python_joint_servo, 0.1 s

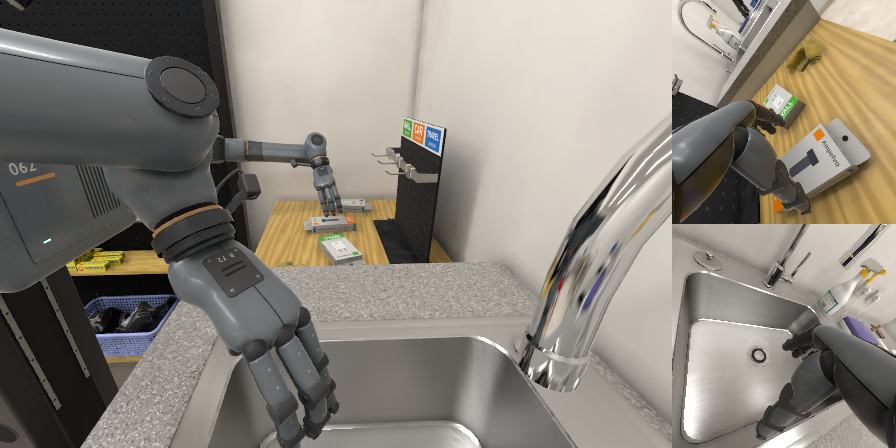R joints 110 89 -105 117 -108 75 -93, 522 -262 192, 0 0 -100, 82 -57 0, 96, tips 17 -13 122, 29 106 123, 6 107 125, -18 107 121. L joints 13 77 -14 62 -60 80 73, 513 499 81, 21 1 -98, -23 97 -4, 96, tips 17 12 122, 29 -105 123, 6 -106 124, -18 -106 121. Torso joints 596. Base. Camera 593 -466 440, -5 92 -40, 100 5 0
right.servo_j([1.927, 1.552, -1.826, 2.046, -1.879, 1.306, -1.616])
right.gripper.move(0.096)
right.move_thumb(0.017, -0.013, 0.122)
right.move_index(0.029, 0.106, 0.123)
right.move_middle(0.006, 0.107, 0.125)
right.move_ring(-0.018, 0.107, 0.121)
left.servo_j([0.232, 1.338, -0.244, 1.084, -1.044, 1.399, 1.271])
left.gripper.move(0.096)
left.move_thumb(0.017, 0.012, 0.122)
left.move_index(0.029, -0.105, 0.123)
left.move_middle(0.006, -0.106, 0.124)
left.move_ring(-0.018, -0.106, 0.121)
torso.move(0.596)
base.move(0.000, 0.000, 0.000)

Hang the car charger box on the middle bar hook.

left.servo_j([0.265, 1.340, -0.278, 1.064, -1.071, 1.426, 1.265])
left.move_index(0.028, -0.105, 0.123)
left.move_ring(-0.017, -0.106, 0.121)
